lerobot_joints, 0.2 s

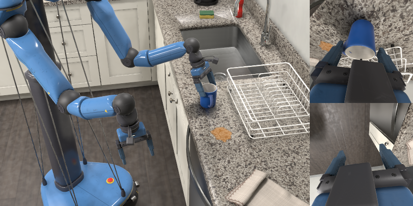R joints 0 41 78 1 -110 -143, 677 -215 1104, 16 2 -99, 59 80 11, 94. L joints 21 19 96 7 -92 164, 595 390 1019, 40 3 -92, -7 100 0, 94. Torso joints 790. Camera 1419 -993 2138, -51 62 -60, 79 62 -4
{"right_j1.pos": 0.5, "right_j2.pos": 40.7, "right_j3.pos": 78.2, "right_j4.pos": 1.4, "right_j5.pos": -109.6, "right_j6.pos": -143.3, "right_grip.pos": 100, "left_j1.pos": 21.5, "left_j2.pos": 19.1, "left_j3.pos": 95.9, "left_j4.pos": 6.8, "left_j5.pos": -92.1, "left_j6.pos": 164.2, "left_grip.pos": 100, "t1.pos": 790.3}

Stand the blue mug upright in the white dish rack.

{"right_j1.pos": 0.5, "right_j2.pos": 40.7, "right_j3.pos": 78.2, "right_j4.pos": 1.5, "right_j5.pos": -109.6, "right_j6.pos": -143.4, "right_grip.pos": 100, "left_j1.pos": 21.1, "left_j2.pos": 19.3, "left_j3.pos": 91.8, "left_j4.pos": 6.6, "left_j5.pos": -88.0, "left_j6.pos": 164.1, "left_grip.pos": 100, "t1.pos": 790.3}
